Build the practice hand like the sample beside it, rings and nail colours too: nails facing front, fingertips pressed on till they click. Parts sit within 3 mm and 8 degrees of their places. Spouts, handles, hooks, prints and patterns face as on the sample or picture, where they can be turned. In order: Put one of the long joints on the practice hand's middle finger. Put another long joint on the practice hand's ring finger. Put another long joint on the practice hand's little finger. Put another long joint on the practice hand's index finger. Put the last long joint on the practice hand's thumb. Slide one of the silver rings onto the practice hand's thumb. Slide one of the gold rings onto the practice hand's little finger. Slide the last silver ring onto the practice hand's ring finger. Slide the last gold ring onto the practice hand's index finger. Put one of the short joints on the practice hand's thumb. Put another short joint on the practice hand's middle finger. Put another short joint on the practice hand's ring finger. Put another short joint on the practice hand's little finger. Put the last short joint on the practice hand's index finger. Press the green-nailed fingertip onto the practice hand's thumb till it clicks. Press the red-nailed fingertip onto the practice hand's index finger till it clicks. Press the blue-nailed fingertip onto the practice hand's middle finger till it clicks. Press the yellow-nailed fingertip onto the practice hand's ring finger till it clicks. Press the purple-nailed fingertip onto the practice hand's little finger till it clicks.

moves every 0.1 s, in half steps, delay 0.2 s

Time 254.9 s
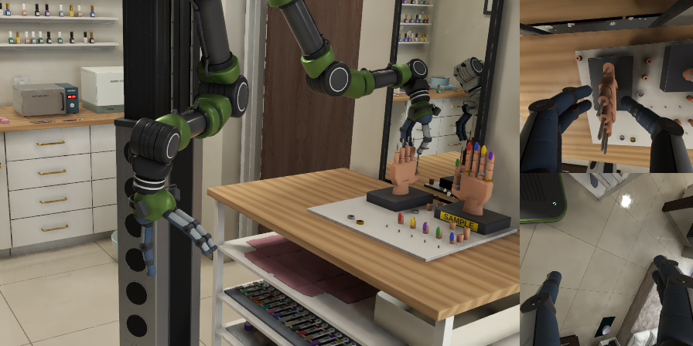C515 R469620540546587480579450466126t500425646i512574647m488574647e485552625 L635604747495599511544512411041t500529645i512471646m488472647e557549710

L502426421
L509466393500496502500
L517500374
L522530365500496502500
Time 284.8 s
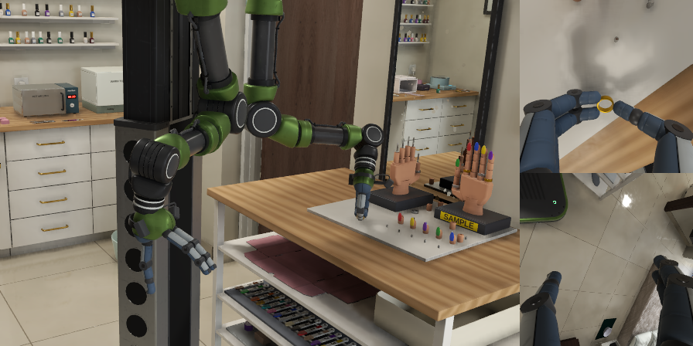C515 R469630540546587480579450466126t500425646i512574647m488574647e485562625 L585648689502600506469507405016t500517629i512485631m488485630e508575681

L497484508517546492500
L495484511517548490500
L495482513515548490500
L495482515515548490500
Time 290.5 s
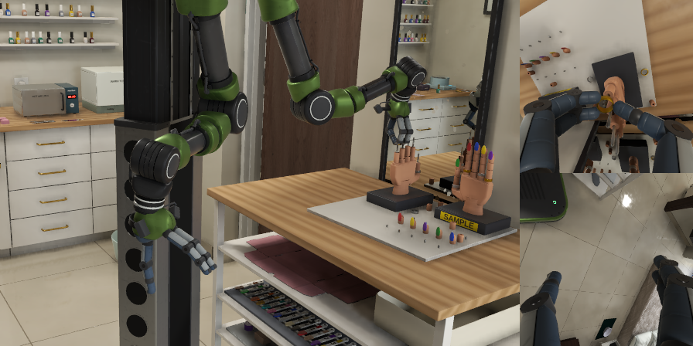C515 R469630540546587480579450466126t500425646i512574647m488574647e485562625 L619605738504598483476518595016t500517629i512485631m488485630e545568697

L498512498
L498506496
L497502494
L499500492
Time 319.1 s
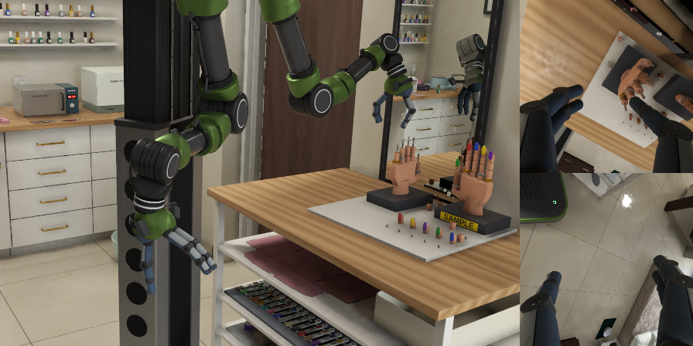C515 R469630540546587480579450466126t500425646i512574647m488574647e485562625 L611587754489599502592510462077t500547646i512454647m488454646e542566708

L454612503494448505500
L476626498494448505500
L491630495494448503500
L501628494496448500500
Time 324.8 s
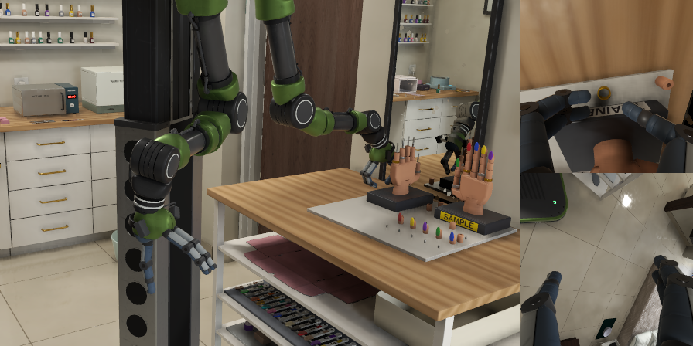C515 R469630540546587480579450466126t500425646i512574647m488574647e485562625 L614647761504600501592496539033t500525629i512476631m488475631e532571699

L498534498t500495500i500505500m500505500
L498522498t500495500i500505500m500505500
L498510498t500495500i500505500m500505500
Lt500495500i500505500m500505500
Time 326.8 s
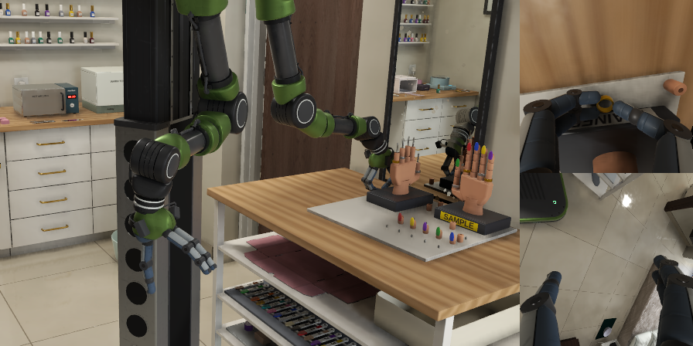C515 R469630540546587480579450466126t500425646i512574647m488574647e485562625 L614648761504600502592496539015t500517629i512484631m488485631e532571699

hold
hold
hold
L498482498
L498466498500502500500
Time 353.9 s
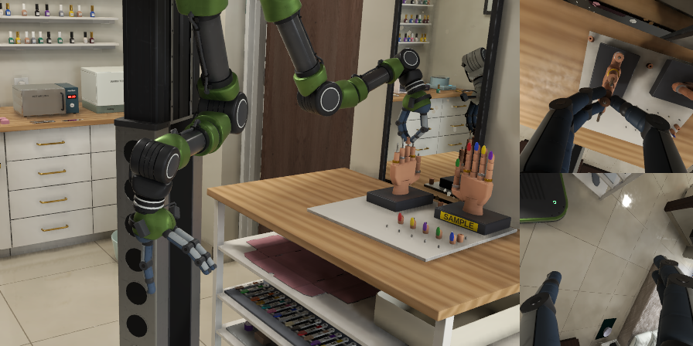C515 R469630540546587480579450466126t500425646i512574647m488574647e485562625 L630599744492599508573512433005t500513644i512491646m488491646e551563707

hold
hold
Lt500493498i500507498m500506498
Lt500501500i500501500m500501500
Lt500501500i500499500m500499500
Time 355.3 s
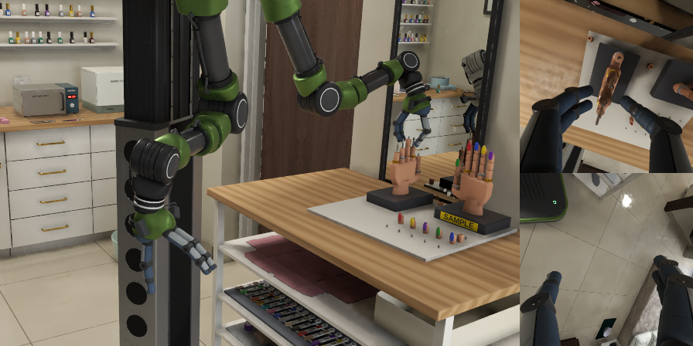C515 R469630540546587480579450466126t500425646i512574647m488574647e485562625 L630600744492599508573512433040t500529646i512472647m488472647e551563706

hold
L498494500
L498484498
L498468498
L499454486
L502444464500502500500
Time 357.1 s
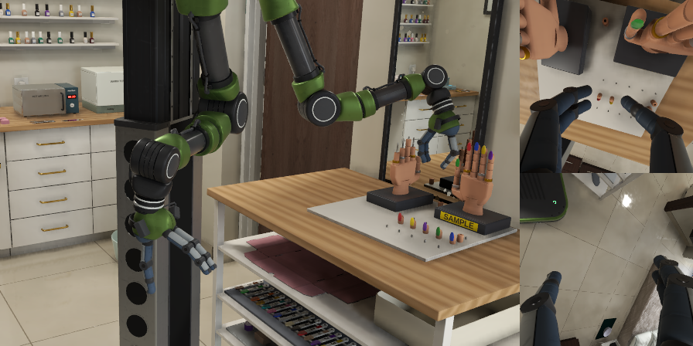C515 R469630540546587480579450466126t500425646i512574647m488574647e485562625 L640609695491599510568513428041t500529646i512472647m488471647e549567688

L524586381498506498500
L526588383500506498500
L524588387500508498500
L525588391500508498500
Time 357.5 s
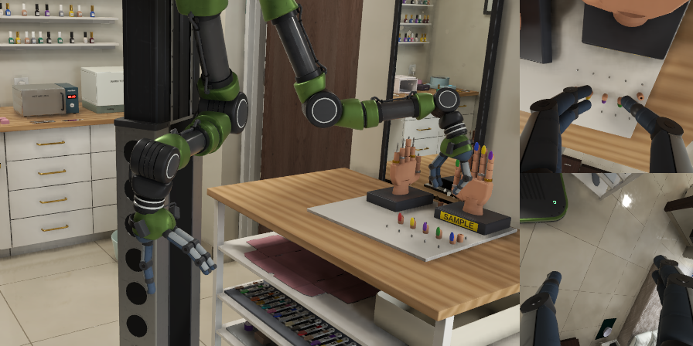C515 R469630540546587480579450466126t500425646i512574647m488574647e485562625 L645623677491599509566513426041t500529646i512472647m488471647e552567683

L522576405498508498500
L516562426498508498500
L509540451
L503522474498504498500
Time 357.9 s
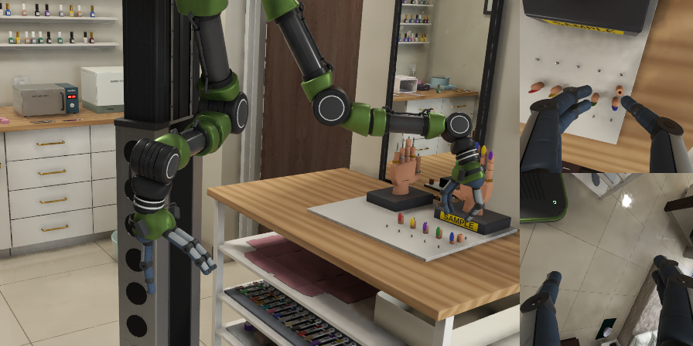C515 R469630540546587480579450466126t500425646i512574647m488574647e485562625 L649635661492599509562513423041t500529646i512472647m488471647e558563678

hold
hold
hold
hold
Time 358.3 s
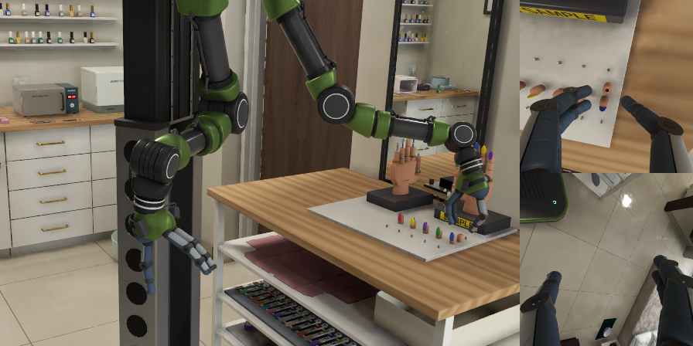C515 R469630540546587480579450466126t500425646i512574647m488574647e486562625 L650638658493599509561511422041t500529646i512472647m488471647e559563677

hold
hold
L498498502
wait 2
L500514502t500495500i500506500m500505500
L500532502
L500542502t500495500m500505500
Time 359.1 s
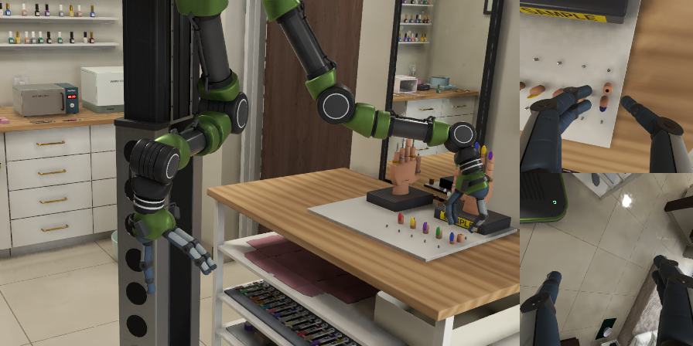C515 R469630540546587480579450466126t500425646i512574647m488574647e486562625 L650639658493599509561511422041t500529646i512472647m488471647e559562677

L500542500500500498500t500495500i500506500m500505500
L500530500t500495500i500506500m500505500
L498520500t500495500i500506500m500505500
L498510500t500495500i500506500m500505500
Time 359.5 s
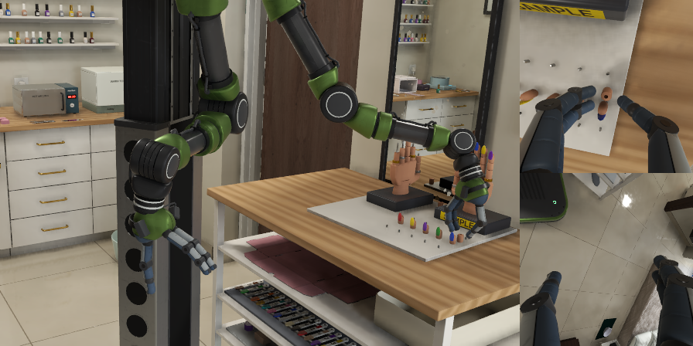C515 R469630540546587480579450466126t500425646i512574647m488574647e485562625 L650645658493599509561511422027t500523646i512479647m488478647e562561676

Lt500495500i500506500m500505500
Lt500495500i500506500m500505500
Lt500495500i500506500m500505500
Lt500495500i500506500m500505500
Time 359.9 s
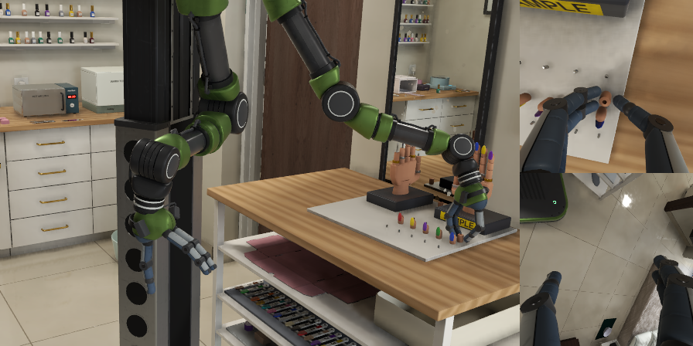C515 R469630540546587480579450466126t500425646i512574647m488574647e486562625 L650647658493599509561511422015t500517646i512486647m488484647e562561676

L498496500t500495500i500506500m500505500
L498490500t500497499i500503499m500502499
L496482500t500491496i500507496m500507497
L495474507502500502500t500485492i500511494m500511495
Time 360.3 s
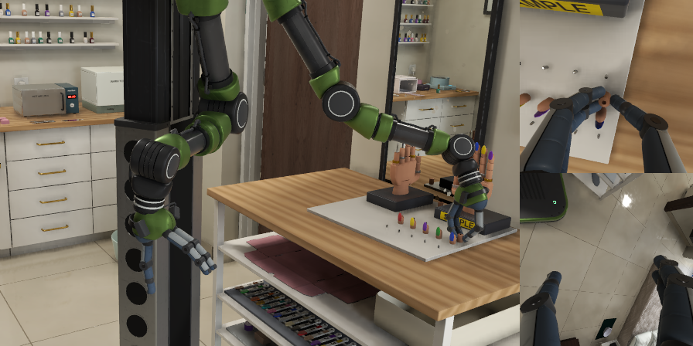C515 R469630540546587480579450466126t500425646i512574647m488574647e486562625 L650647658493599509561511422008t500513646i512491648m488487647e562561676

L491470515504500502500t500484492i500512494m500512495
L484460538504498504500i500512495m500513495
L476450563
L471436587502496502500
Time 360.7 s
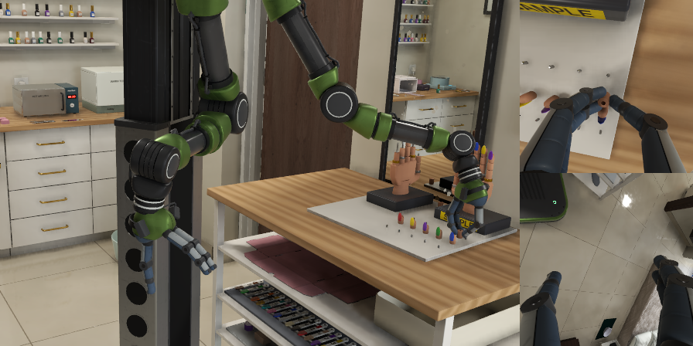C515 R469630540546587480579450466126t500425646i512574647m488574647e486562625 L650643660492599510561513422004t500511644i512491646m488488647e560562677

L465430604502496502500
L463424610502494502500
L462422615500494500500
L462422615500494500500
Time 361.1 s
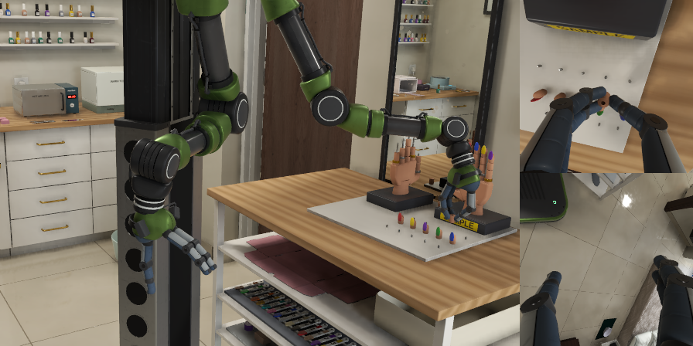C515 R469630540546587480579450466126t500425646i512574647m488574647e486562625 L646634673492599511563513423004t500511644i512491647m488488647e552566682

L462422615500494500500
L464420614500494500500
L464420614500494500500
L464420614500494500500
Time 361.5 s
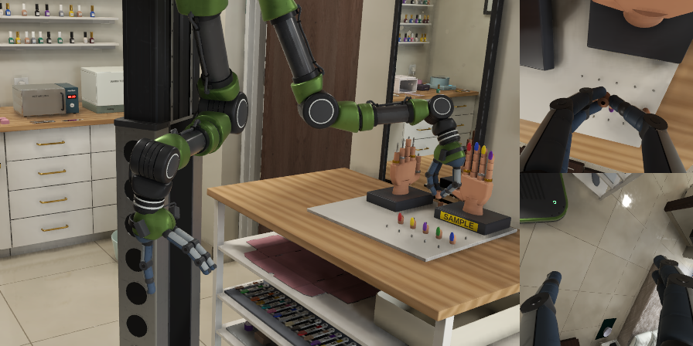C515 R469630540546587480579450466126t500425646i512574647m488574647e485562625 L639620693492599510565513426004t500511644i512491647m488488647e547568687

L464420614500494500500
L466420614498494500500
L466418614498494498500
L468418614498494498500
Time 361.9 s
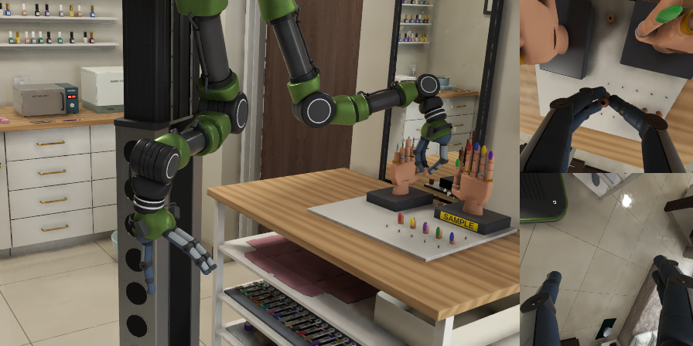C515 R469630540546587480579450466126t500425646i512574647m488574647e485562625 L634610709492599509568512427004t500511644i512491647m488488647e546568693

L467418612500494498500
L469420610500494500500
L471424604500494500500
L475438585500494502500
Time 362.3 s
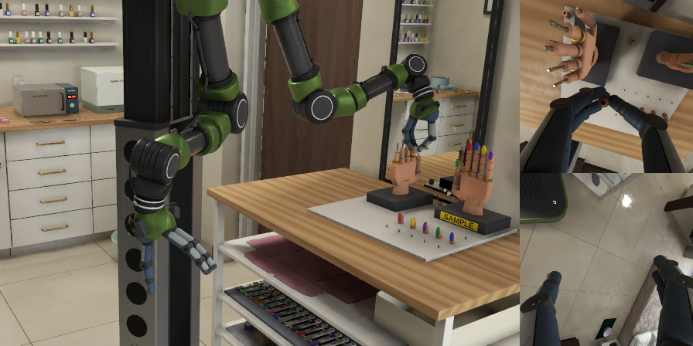C515 R469630540546587480579450466126t500425646i512574647m488574647e485562625 L629597726493599508570510429004t500511644i512491647m488488647e548566700

L480454562
L488472535
Lt500487494i500513494m500514494
hold
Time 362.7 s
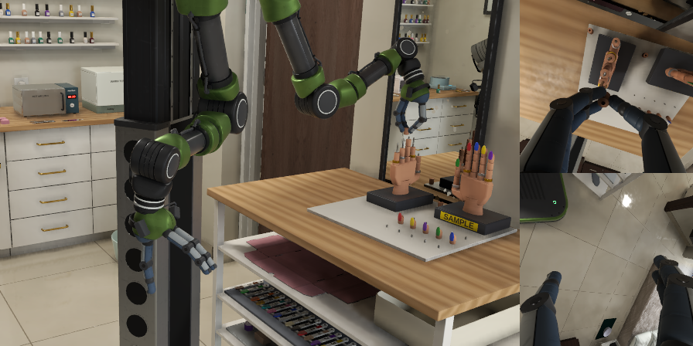C515 R469630540546587480579450466126t500425646i512574647m488574647e485562625 L626588740492599507572511431004t500511644i512491647m488488647e550564706

L498496500502500500500
hold
hold
L498506498
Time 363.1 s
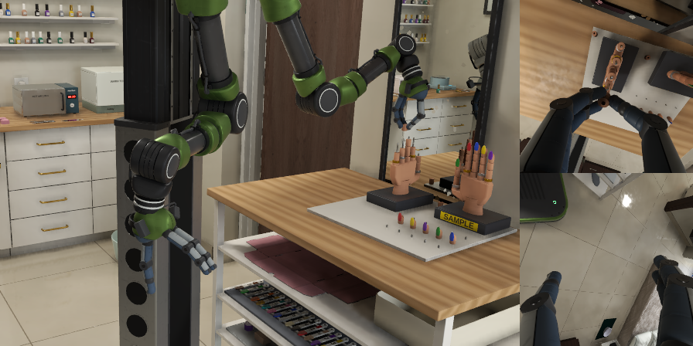C515 R469630540546587480579450466126t500425646i512574647m488574647e485562625 L626587741492599508572511432004t500511645i512491646m488488646e550564706

L498516498
L496526498
L496532498
L496532498
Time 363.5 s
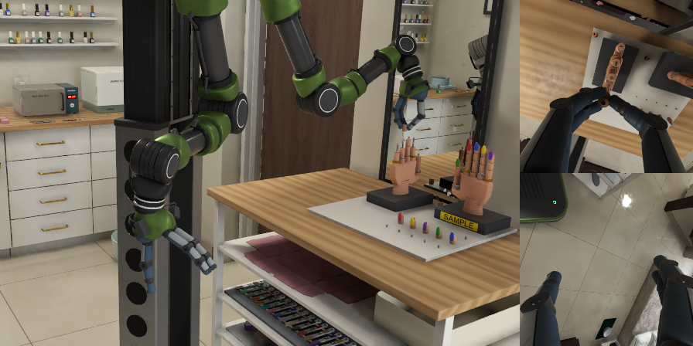C515 R469630540546587480579450466126t500425646i512574647m488574647e485562625 L626588741492599508572511432004t500511645i512491646m488488646e550564706

L498530498
L498530498500500500500
L498532500
L498534500
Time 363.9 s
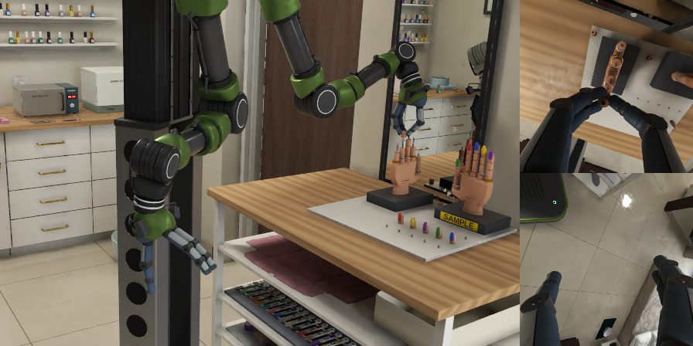C515 R469630540546587480579450466126t500425646i512574647m488574647e485562625 L626594741492599508572511432004t500511645i512491646m488488646e548565705

L498530500
L498526498
L498520498500500500500
hold
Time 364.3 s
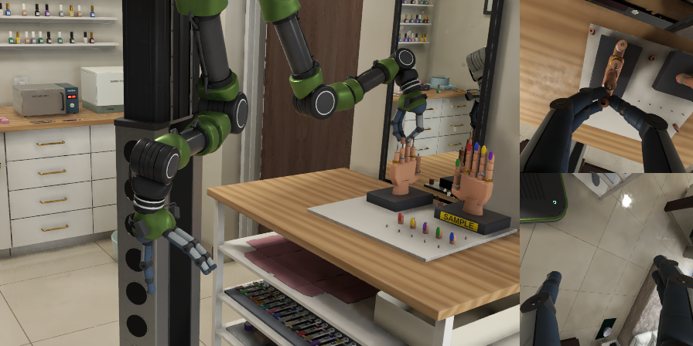C515 R469630540546587480579450466126t500425646i512574647m488574647e485562625 L626599741492599508572511432004t500511645i512491646m488488646e547565704

hold
hold
hold
Lt500490496i500510496m500511496
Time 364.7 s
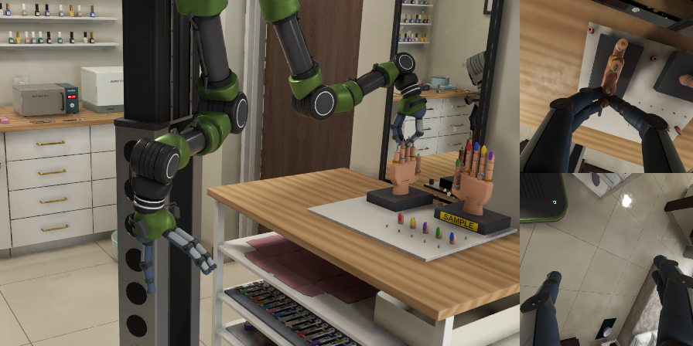C515 R469630540546587480579450466126t500425646i512574647m488574647e485562625 L626601741491599508572512432004t500511645i512491646m488488646e547566704

Lt500497499i500503499m500504499
Lt500501500i500499500m500499500
Lt500502500i500498500m500498500
Lt500503500i500497500m500497500
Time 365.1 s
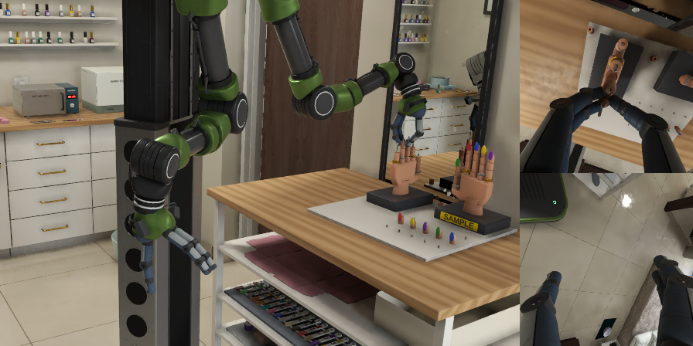C515 R469630540546587480579450466126t500425646i512574647m488574647e485562625 L626601741491599508572512432006t500512645i512491647m488488647e547566704

Lt500504500i500496500m500496500
Lt500512500i500484500m500487500
Lt500514500i500483500m500486500
L496498498i500487500m500490500
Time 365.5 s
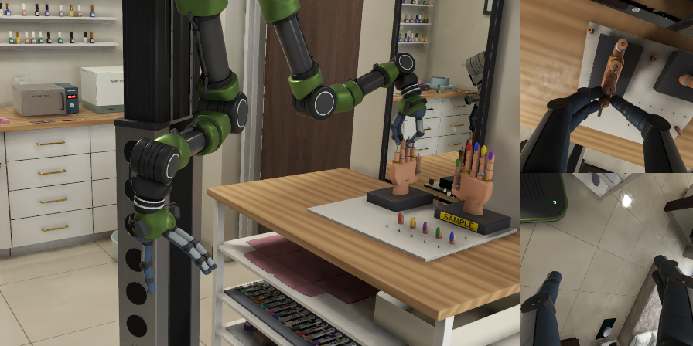C515 R469630540546587480579450466126t500425646i512574647m488574647e485562625 L626601741491599508572512432014t500516645i512487647m488484647e547566704

hold
hold
hold
hold
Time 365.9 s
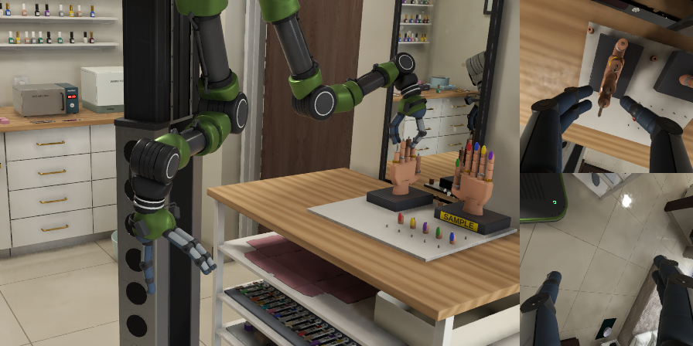C515 R469630540546587480579450466126t500425646i512574647m488574647e485562625 L626601741491599508572512432041t500529645i512472647m488472647e547566704

L498496500
L498490500
L496478500
L496462502
L489446513
L483436530500496500500
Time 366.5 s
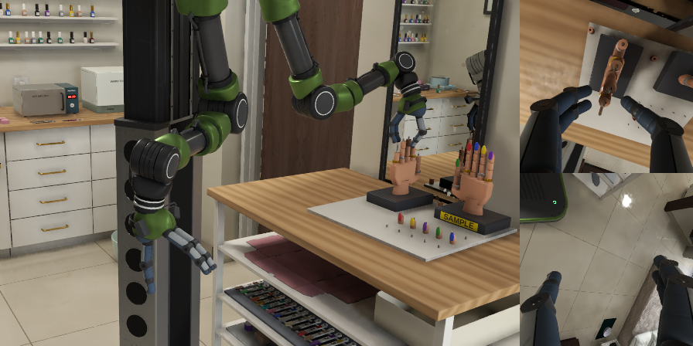C515 R469630540546587480579450466126t500425646i512574647m488574647e485562625 L626598741492599508572511432041t500529645i512472647m488472647e548565704

L476452557498486496500
L472478581493476493500
L474518597491466491500
L480548601491460489500
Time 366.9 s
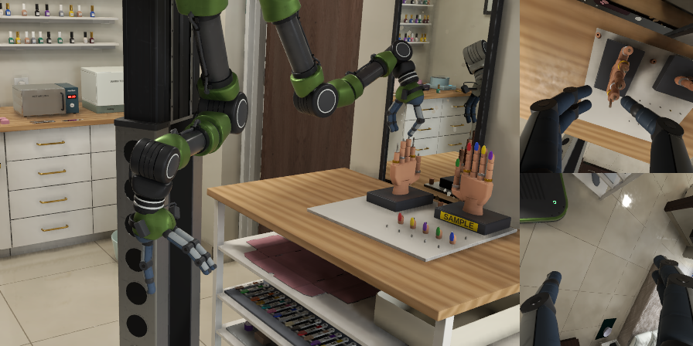C515 R469630540546587480579450466126t500425646i512574647m488574647e485562625 L623591748493600506576510436041t500529645i512472647m488472647e548564708

L492574595493456487500
L503590586495456486500
L514604573497456486500
L523614564497456488500
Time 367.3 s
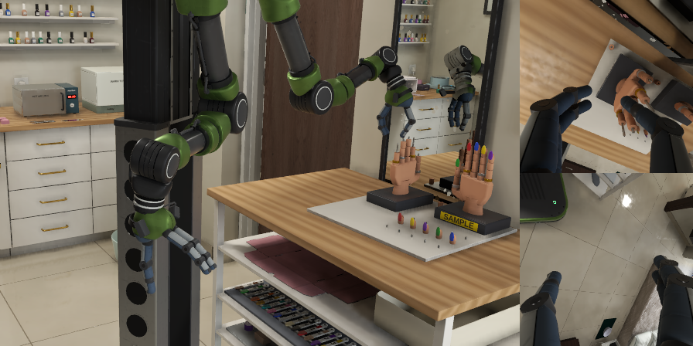C515 R469630540546586480579450466126t500425646i512574647m488574647e485562625 L621601763498600500589502454041t500529645i512472647m488472647e546563713

L530620553499456490500
L537622544501458492500
L540620534501462494500
L539614526504466498500
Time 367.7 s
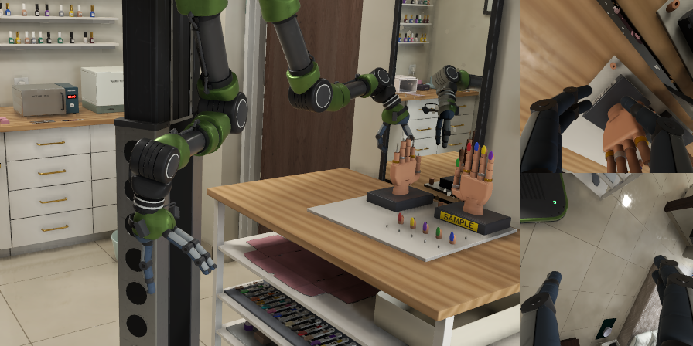C515 R469630540546587480579450466126t500425646i512574647m488574647e485562625 L627622774504600498598496478041t500529645i512472647m488472647e546562716

L530594515502472502500
L521570506502480504500
L512540501502488504500
hold
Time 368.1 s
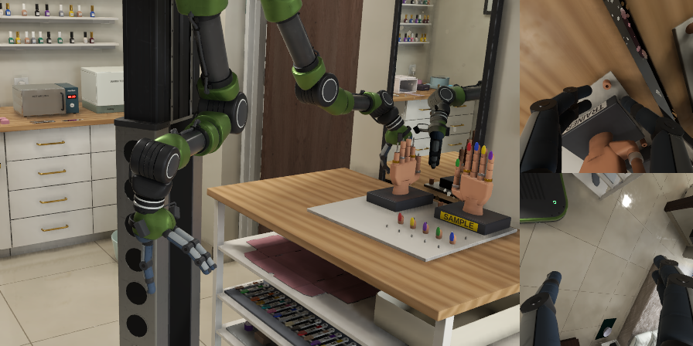C515 R469630540546587480579450466126t500425646i512574647m488574647e485562625 L631635777503600499600496492041t500529645i512472647m488472647e552558720

hold
L498500498
hold
hold
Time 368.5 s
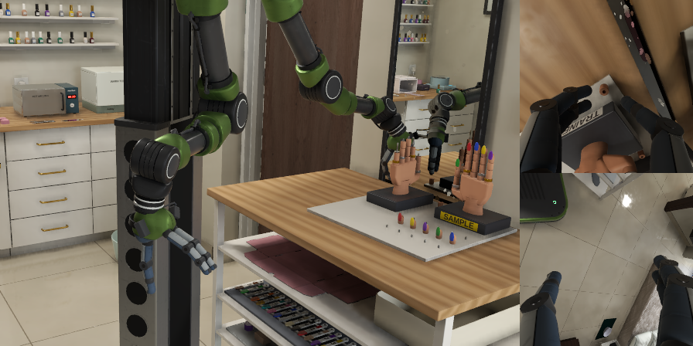C515 R469630540546587480579450466126t500425646i512574647m488574647e485562625 L632638777502600500600498495041t500529645i512472647m488472647e553556721

L498516496t500497501i500505500m500505500
L498534496t500496501i500506500
L498544496500500498500t500495500m500505500
L498542496t500494500i500506500m500505500
L498530498t500494500i500506500m500505500
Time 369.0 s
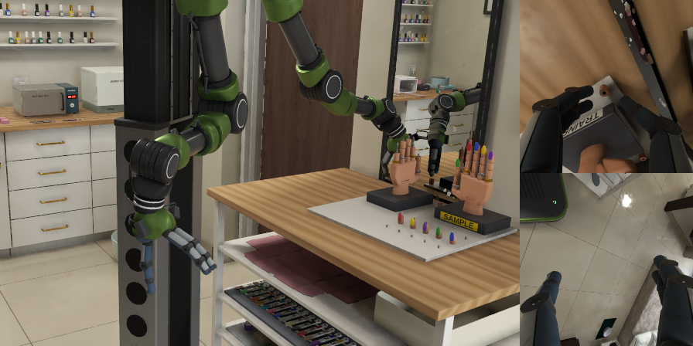C515 R469630540546587480579450466126t500425646i512574647m488574647e485562625 L632641776502600500600498494034t500526646i512476647m488476647e555555722

L496520498t500495500i500506500m500505500
Lt500494500i500506500m500505500
Lt500494500i500506500m500505500
L498498498t500494500i500506500m500505500
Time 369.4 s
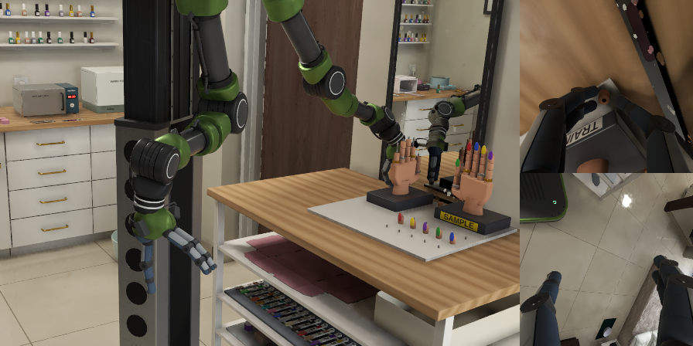C515 R469630540546587480579450466126t500425646i512574647m488574647e485562625 L632647776503600500600497495021t500520646i512482647m488481647e556553724

Lt500494500i500506500m500505500
L498498498t500494500i500506500m500505500
Lt500499500i500501500m500506500
L498490498t500496498i500504498m500503499
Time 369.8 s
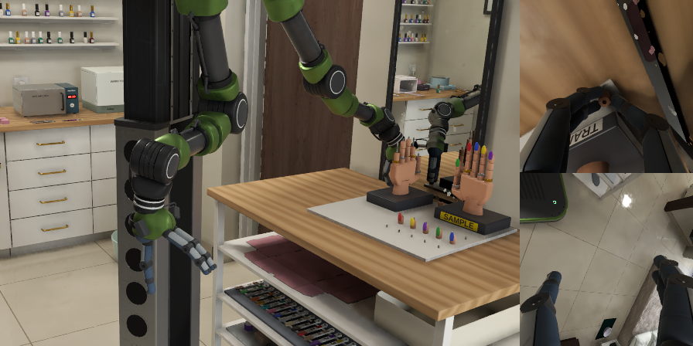C515 R469630540546587480579450466126t500425646i512574647m488574647e485562625 L632647776503600500600497495008t500513646i512489648m488487647e557553724

L498480498t500490495i500508496m500507497
L496460498t500487494i500510496m500508496
L494438499
L485410493500504498500m500509496
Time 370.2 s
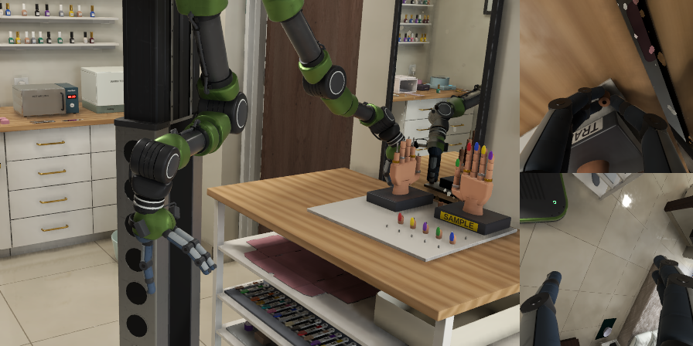C515 R469630540546587480579450466126t500425646i512574647m488574647e485562625 L632645776503600500600497495005t500511645i512490647m488488647e555554722

L479386488500508500500i500510496
L472372479500516500500
L467366469500524504500t500487494i500512495m500510495
L463368456501530506500t500486494i500513495m500512495
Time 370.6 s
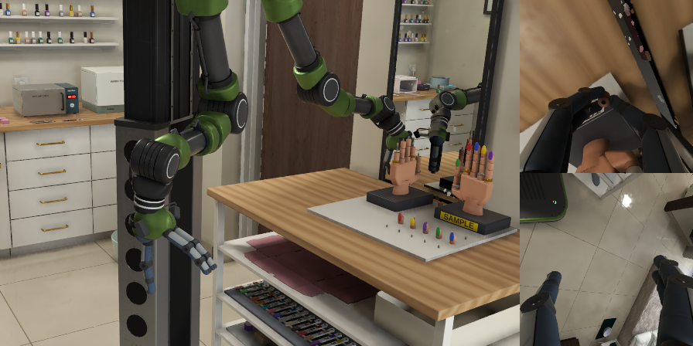C515 R469630540546587480579450466126t500425646i512574647m488574647e485562625 L630632775504600500600496492005t500511645i512490647m488488647e549560717

L462370444501536506500t500485493i500513494
L464378427501540506500
L465386413501544506500
L469400399501546506500
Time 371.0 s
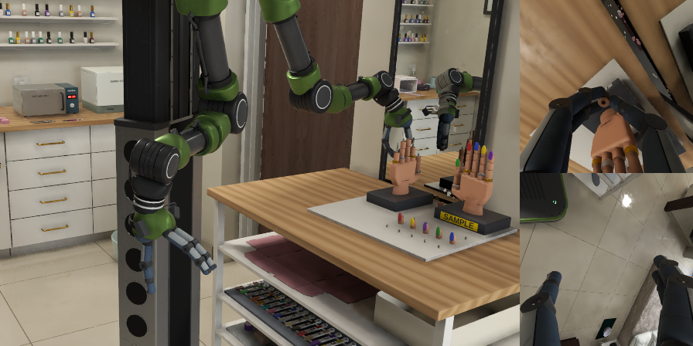C515 R469630540546587480579450466126t500425646i512574647m488574647e485562625 L625612769502600500597498476004t500511645i512490647m488488646e545564712

L472410388501546506500
L478428382500544504500
L484442383498540500500
L488462403496530496500
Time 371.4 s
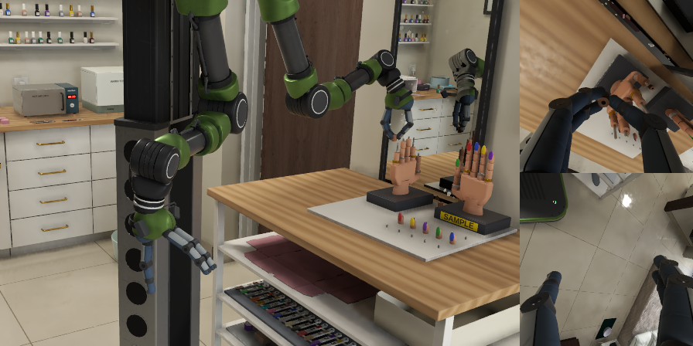C515 R469630540546587480579450466126t500425646i512574647m488574647e485562625 L621596753499600502589501454004t500511645i512490647m488488646e543567706

L493476428493520493500
L496488458
hold
hold
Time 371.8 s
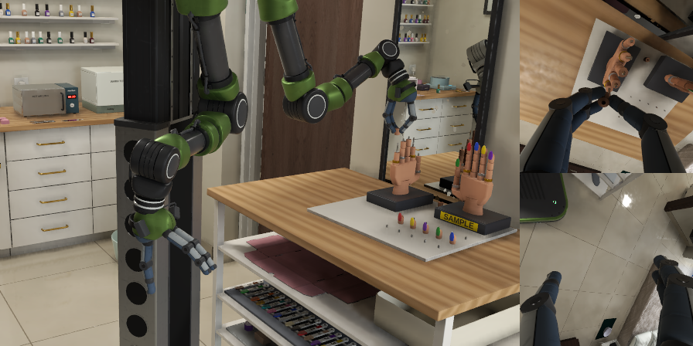C515 R469630540546587480580450466126t500425646i512574647m488574647e485562625 L620590739502600500580499441004t500511645i512490647m488488646e540569702

hold
L498498498498500500500
hold
hold
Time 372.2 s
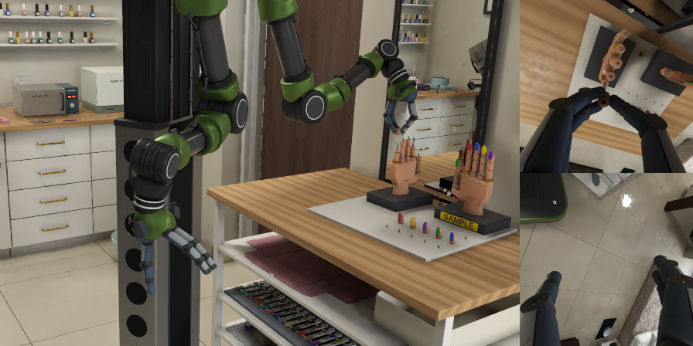C515 R469630540546587480579450466126t500425646i512574647m488574647e485562625 L620590737502600499580497440004t500511645i512490647m488488646e540569702

L498508500502500504500
L500516500505500508500
L500526500507500507500
L500530498505500508500
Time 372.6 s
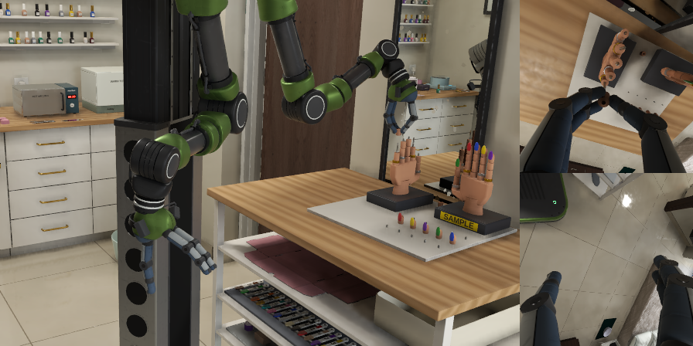C515 R469630540546587480579450466126t500425646i512574647m488574647e485562625 L620591737501600499580499440004t500511645i512490647m488488646e541568702

L500530498
L498528498502500502500
L498520498
hold
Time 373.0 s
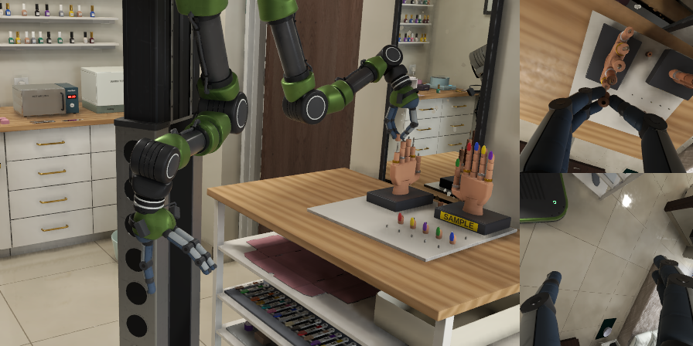C515 R469630540546587480579450466126t500425646i512574647m488574647e485562625 L620596737497600501580503440004t500511645i512490647m488488646e541569701

hold
hold
hold
hold
hold
